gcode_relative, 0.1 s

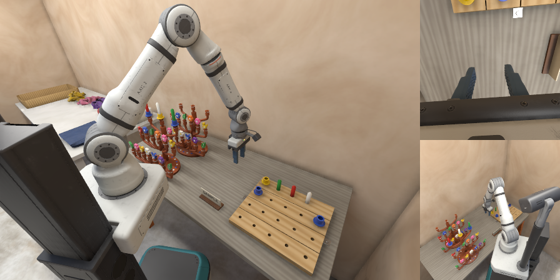R 351 -387 127, 1 0 -100, -88 48 -1, 46. Base. Camera -350 -426 667, 82 20 -53, 19 -98 -8

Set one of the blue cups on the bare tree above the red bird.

G91 G1 X-16.4 Y-16.3 Z-8.1
